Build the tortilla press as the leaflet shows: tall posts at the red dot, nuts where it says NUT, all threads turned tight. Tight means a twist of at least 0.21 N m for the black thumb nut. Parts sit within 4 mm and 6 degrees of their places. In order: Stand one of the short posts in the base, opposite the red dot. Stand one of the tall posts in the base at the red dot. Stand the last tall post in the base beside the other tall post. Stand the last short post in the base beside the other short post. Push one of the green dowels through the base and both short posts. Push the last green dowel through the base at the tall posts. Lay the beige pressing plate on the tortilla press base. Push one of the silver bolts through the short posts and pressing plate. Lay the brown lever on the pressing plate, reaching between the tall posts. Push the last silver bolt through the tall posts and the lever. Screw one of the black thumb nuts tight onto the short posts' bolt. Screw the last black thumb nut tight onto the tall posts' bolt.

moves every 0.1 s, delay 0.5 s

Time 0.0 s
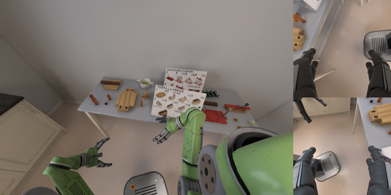C547 R517655320435575506519508598126t518426647i518574647m482574647r482426647e542637247 L435674293540582542522536409126t518574647i518426647m482426647r482574647e464646217

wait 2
L498502499499500502500
L494506499498499504500
L489511499496499507500
R500499499 L484514499495499510500
L479517500494499514500
L474518500494499517500
L469517500493498520500
L465515501493498523500e493498497
L460511504494500527500e492498496
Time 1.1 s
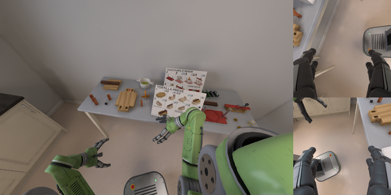C547 R517655321435575506519508598126t518426647i518574647m482574647r482426647e542637247 L432678293533586539520534408126t518574647i518426647m482426647r482574647e464646217

L457505508496501530500e491498497
L455498514497503533500
L456488521499505536500
L460478529502507538500
L468466538505511540500
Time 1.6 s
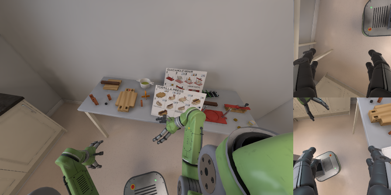C547 R517655320435575506519508598126t518426647i518574647m482574647r482426647e542637247 L415688293501596528511528405126t518574647i518426647m482426647r482574647e460647216

L480456548508515540500
L496447557510520541500
L513442562511524541500
L524445560506528544500
L525458551494529550500
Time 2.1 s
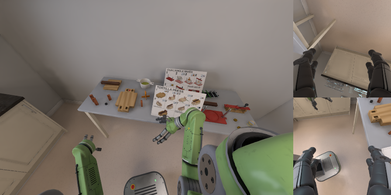C547 R517656320435575506519508598126t518426647i518574647m482574647r482426647e542637247 L391682304447579529486526404126t518574647i518426647m482426647r482574647e455648216

L525474542483528557500
R500500499 L532491539477528559500
L543504543475529559500
L553507553477530556500
L560503563481531553500
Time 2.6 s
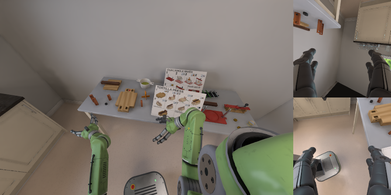C547 R517656320435575506519509598126t518426647i518574647m482574647r482426647e542637247 L393654335426522564435505424126t518574647i518426647m482426647r482574647e449650219

L562502566483531550500
L559507561483530549500
L554515551483529548500e494483548
L547521541483528547500e495493545
L535528531482525544500
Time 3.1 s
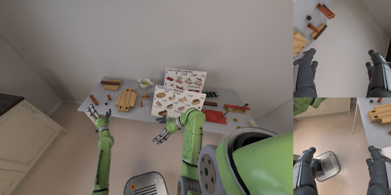C547 R517656320435575506519508598126t518426647i518574647m482574647r482426647e542637247 L415651361463493593452416475126t518574647i518426647m482426647r482574647e448651224

L526528524483524542500
L516529517483523540500
L507526511483521537500
L499523505483519534500
L494520501483517531500
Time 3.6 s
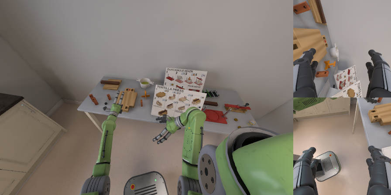C547 R517654320435575506519508598126t518426647i518574647m482574647r482426647e542636247 L445657389513513598532406508126t518574647i518426647m482426647r482574647e445644248

L489515498484515528500
L486511496486514524500
L485508494487512521500e498483520
L485505494489510518500e499484517
L486502494490508515500e499487514
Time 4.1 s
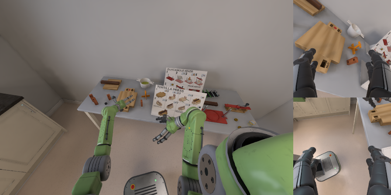C547 R517654320435575506519509598126t518426647i518574647m482574647r482426647e542636246 L451673395525555580587451507126t518574647i518426647m482426647r482574647e443637267

L488501494492506512500e500490511
L491499495494504509500e500492508
L494499497496502505500e500495506
L497499498e500498503
L499499499500500501500e500499501
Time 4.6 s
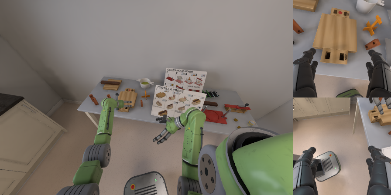C547 R517655320435575506519509598126t518426647i518574647m482574647r482426647e542637246 L443680393513579560599489492126t518574647i518426647m482426647r482574647e443630278

Le500499501
hold
hold
hold
hold
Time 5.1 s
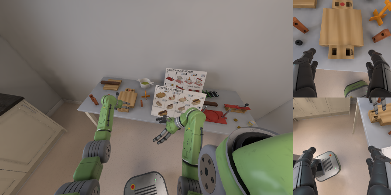C547 R517656320435575506519509598126t518426647i518574647m482574647r482426647e542637246 L439680391507585552599500487126t518574647i518426647m482426647r482574647e442627281

L500498498
hold
L500499498
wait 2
L500504499t500497500i500503500m500503500r500497500
L500510499t500492503i500513504m500513504r500487504
L500512499t500498500i500502500m500502500r500498500
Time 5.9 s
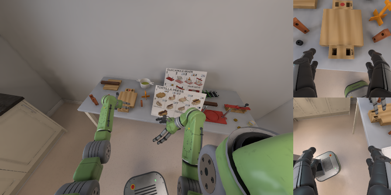C547 R517656320435575506519509598126t518426647i518574647m482574647r482426647e542637246 L439680391507585553599500487126t518574647i518426647m482426647r482574647e442627281

L500510498t500492502i500513503m500513503r500487503
L500505498t500483503i500526504m500526504r500474504
Lt500499500i500502500m500502500r500498500
Lt500508497i500488496m500488496r500512496
Li500481495
L500500500m500488497r500512497
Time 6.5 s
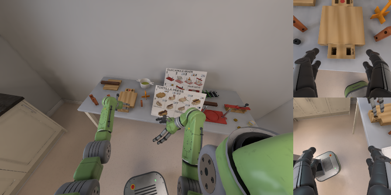C547 R517656320435575506519509598126t518426647i518574647m482574647r482426647e542637246 L439684391507585553599500487121t518569648i518433648m482433648r482567648e442628281

L500506501
L499514503
L499524504i500499500
L499530507500500500500
L500530508
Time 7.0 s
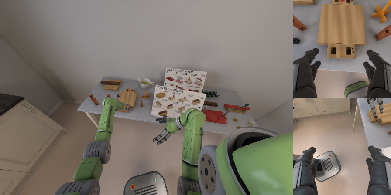C547 R517656320435575506519509598126t518426647i518574647m482574647r482426647e542637246 L439685391507585553599500487122t518570647i518432647m482432647r482568647e443628281

L501525509500500500500
L502519508
L501513507
hold
L500501500
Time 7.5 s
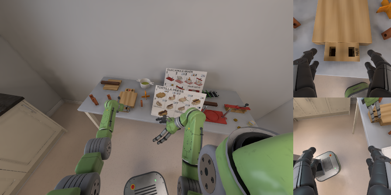C547 R517656320435575506519508598126t518426647i518574647m482574647r482426647e542637246 L439696394507585552599500487126t518571646i518429647m482429647r482571647e442628284

hold
hold
hold
hold
Lt500493501i500506500m500505500r500495500
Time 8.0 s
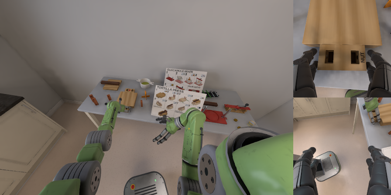C547 R517656320435575506519509598126t518426647i518574647m482574647r482426647e542637246 L440704397507585552599500487126t518571646i518429647m482429647r482571647e442624292

Lt500488501i500511500m500511500r500489500
Lt500488500i500512500m500511500r500489500
Lt500495501i500503501m500504501r500496501
Lt500489502i500520503m500520503r500480503
Lt500474502i500543500m500541501r500459501
Lt500463499i500557493m500555495r500445495
hold
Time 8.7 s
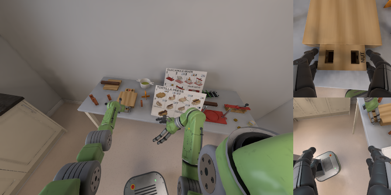C547 R517656320435575506519509598126t518426647i518574647m482574647r482426647e542637246 L440704397507585552599500487115t518565647i518435647m482433647r482567647e442624292

hold
hold
hold
hold
L502501497500499500500
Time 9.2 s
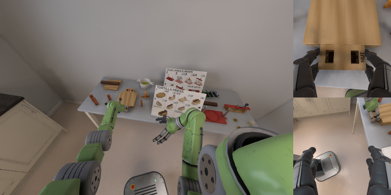C547 R517656320435575506519508598126t518426647i518574647m482574647r482426647e542637246 L439704398507585552599500487103t518560648i518441648m482441648r482560648e442624293

L505501493500496500500
L508501489500494500500
L509501487500493500500
L509501486500492500500
L509501486500492500500
L506501489500494500500
L503501493
hold
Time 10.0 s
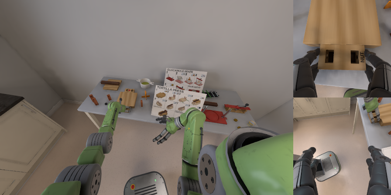C547 R517656320435575506519509598126t518426647i518574647m482574647r482426647e542637246 L441704396505585553600500491103t518560648i518441648m482440648r482560648e443626289

hold
hold
R498499509501504499500t500505500i500495500m500495500r500505500 Lt500482501i500529501m500527501r500473501
R497499521501510499500t500511500i500489500m500489500r500511500 Lt500501500i500500501m500500501r500500501
R495499536502516499500t500512500i500489500m500489500r500511500 Li500499500m500499500r500501500
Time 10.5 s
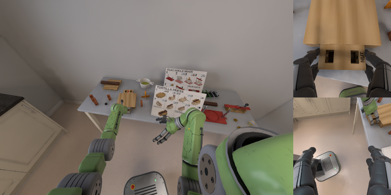C547 R517656320435575506519509598126t518426647i518574647m482574647r482426647e542637246 L444704392500585553600500500103t518560648i518441648m482440648r482560648e446629284

R494498548504521499500t500510499i500489499m500489499r500511499 Lt500501500i500499500m500498500r500501500
R492498558505526499500t500507500i500489500m500489500r500511500 Lt500501500i500499500m500499500r500501500
R491498564506529500500t500505500i500489500m500489500r500511500 L500499498t500502500i500498500m500498500r500502500
R491498566507530502500t500505500i500488500m500488500r500512500 L500492493t500508500i500493500m500493500r500508500
R491498566508529503500t500506500i500489500m500489500r500511500 L500482489t500507499i500493499m500491499r500510499
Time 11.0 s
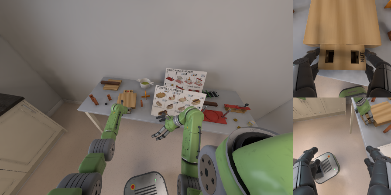C547 R516656326436576512528508596116t518434647i518566647m482566647r482434647e542639248 L444704392500585553600500500106t518561648i518439648m482439648r482561648e446630284

R492497560509527504500t500507500i500489500m500489500r500511500 L500467486t500504499i500496499m500495499r500506499
R493497551509523504500t500508500i500488500m500488500r500512500 L498456486m500500499r500500499
R495498537507517503500t500509500i500488500m500488500r500512500 L491449487
R496499525505512503500t500509500i500488500m500488500r500512500 L481446489
R498499512t500509500i500488500m500488500r500512500 L471445491
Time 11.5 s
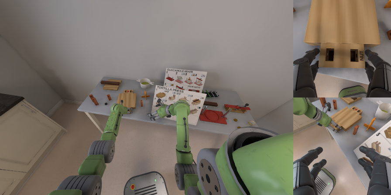C547 R512655359450573546569502573088t518445647i518549647m482549647r482451647e544644260 L444702389500585553600500501118t518567648i518433648m482433648r482567648e446630282

R499499503t500510500i500489500m500489500r500511500 L464446491
Rt500512500i500494500m500494500r500506500 L464450492
R500500499500501500500t500512500i500495500m500495500r500505500 L468456493
Ri500499500m500499500r500501500 L476467495
Rt500510497i500482494m500482494r500518494 L485478496
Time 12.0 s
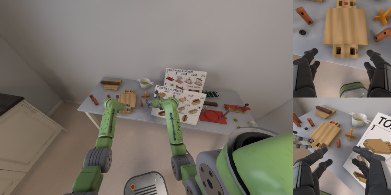C547 R509655382463565567588500548059t518458647i518533647m482533647r482467647e542645269 L439678383500585553600500501122t518569647i518431647m482431647r482569647e445630273

Rt500502500i500499500m500499500r500501500 L493488498
Rt500505499i500494498m500494498r500506498
Rt500500501i500508502m500508502r500492502 L500499499
hold
hold
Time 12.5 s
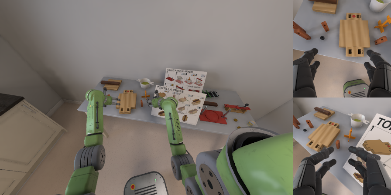C547 R509655382464564568588500547035t518473647i518524647m482524647r482476647e542645269 L424656380500585553600500501122t518569647i518431647m482431647r482569647e439624273

hold
R500499498
R500499497
hold
hold
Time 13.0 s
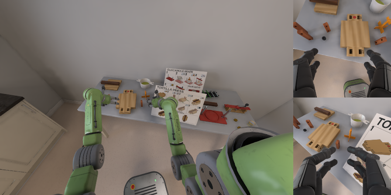C547 R509655382464564568588500547028t518477646i518522646m482522646r482478646e541645269 L423655380500585553600500501122t518569647i518431647m482431647r482569647e438622274

hold
B501502499
B504508494
B509518488
R498499500 B514528481
B518537476
B522545471
